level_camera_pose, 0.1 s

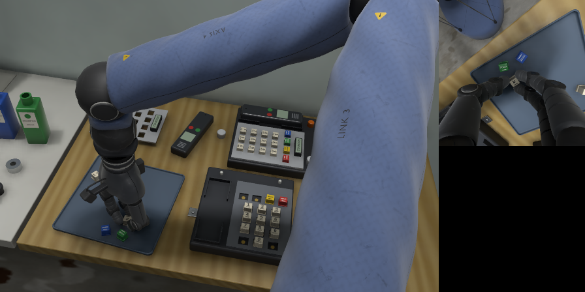R -150 776 537, 0 100 0, -67 0 75, 8, tips 0 -16 177, 15 15 178, -15 15 178. Base. Camera 806, 4 71 70, 100 -6 0
R462694384500600500433500575008t500500500i500500500m500500500 B500500500

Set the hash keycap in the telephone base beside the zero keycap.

R463692384500600500433500574000t500505498i500496499m500496499
